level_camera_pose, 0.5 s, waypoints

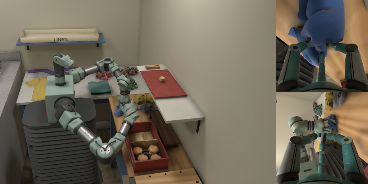R -20 982 1567, -8 31 95, -35 88 -32, 29, tips 0 -23 147, 20 12 147, -20 11 147. L -62 1139 1753, 0 100 0, 99 0 13, 41, tips 0 29 146, 24 -14 146, -25 -15 147. Base. Camera 1156, 2 49 87, 100 -4 0
R495746642492531595465588468029t500500500i500500500m500500500 L485785688500600500599500513041t500500500i500500500m500500500 B500500500

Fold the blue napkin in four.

R495746642492531595465588468030 L487785690500600500599500513045i506501502m500499500
